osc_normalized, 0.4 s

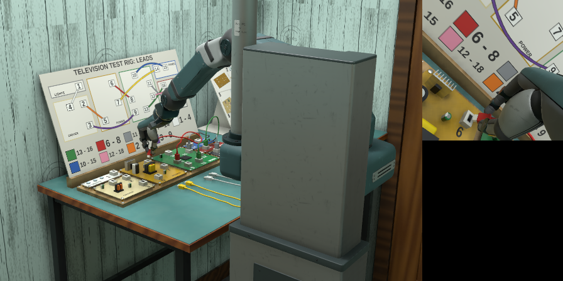R 223 748 67, 13 8 -99, 7 99 9, 2, tips 15 34 125, 17 58 126, 7 45 63. Base. Camera -1073 -563 698, 74 60 -31, 63 -78 0

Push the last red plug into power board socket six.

[-0.005, 0.017, -0.048, -0.056, -0.063, 0.087, 0.99, 0.000, 0.000, 0.000, 0.000, 0.000, 0.000, 0.000, 0.000, 0.000, 0.000, 0.000, 0.000]
